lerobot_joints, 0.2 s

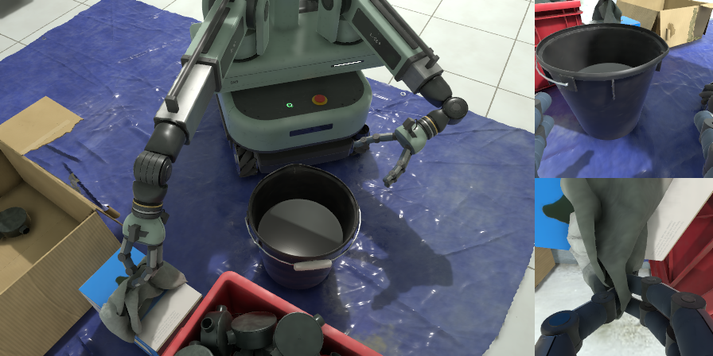R joints 28 88 167 -5 -51 -82, 690 -531 308, 50 -35 -79, 56 83 -1, 0, tips 0 -5 146, 12 6 147, -12 4 147. L joints 20 73 38 64 -93 -23, 497 100 286, 15 -91 -40, -99 -14 -4, 126, tips 0 75 145, 12 -74 147, -12 -74 147. Torso joints 6. Camera 1131 -356 1136, -60 15 -79, 25 97 0
{"right_j1.pos": 28.0, "right_j2.pos": 88.3, "right_j3.pos": 166.6, "right_j4.pos": -5.2, "right_j5.pos": -51.0, "right_j6.pos": -81.9, "right_grip.pos": 0, "right_thumb_x.pos": 0.0, "right_thumb_y.pos": -5.2, "right_thumb_z.pos": 146.2, "right_index_x.pos": 11.5, "right_index_y.pos": 5.7, "right_index_z.pos": 146.7, "right_middle_x.pos": -11.5, "right_middle_y.pos": 4.4, "right_middle_z.pos": 147.4, "left_j1.pos": 20.2, "left_j2.pos": 72.7, "left_j3.pos": 38.2, "left_j4.pos": 64.5, "left_j5.pos": -92.6, "left_j6.pos": -22.7, "left_grip.pos": 100, "left_thumb_x.pos": 0.0, "left_thumb_y.pos": 75.1, "left_thumb_z.pos": 145.4, "left_index_x.pos": 11.5, "left_index_y.pos": -74.1, "left_index_z.pos": 146.5, "left_middle_x.pos": -11.5, "left_middle_y.pos": -74.1, "left_middle_z.pos": 146.5, "t1.pos": 6.3}

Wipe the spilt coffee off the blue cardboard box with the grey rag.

{"right_j1.pos": 28.1, "right_j2.pos": 83.1, "right_j3.pos": 170.2, "right_j4.pos": -5.6, "right_j5.pos": -45.7, "right_j6.pos": -81.4, "right_grip.pos": 0, "right_thumb_x.pos": 0.0, "right_thumb_y.pos": 22.0, "right_thumb_z.pos": 129.0, "right_index_x.pos": 11.5, "right_index_y.pos": -13.7, "right_index_z.pos": 136.3, "right_middle_x.pos": -11.5, "right_middle_y.pos": -18.0, "right_middle_z.pos": 135.2, "left_j1.pos": 20.2, "left_j2.pos": 72.7, "left_j3.pos": 38.3, "left_j4.pos": 64.5, "left_j5.pos": -92.7, "left_j6.pos": -22.7, "left_grip.pos": 100, "left_thumb_x.pos": 0.0, "left_thumb_y.pos": 75.2, "left_thumb_z.pos": 145.4, "left_index_x.pos": 11.5, "left_index_y.pos": -74.1, "left_index_z.pos": 146.5, "left_middle_x.pos": -11.5, "left_middle_y.pos": -74.1, "left_middle_z.pos": 146.5, "t1.pos": 6.3}
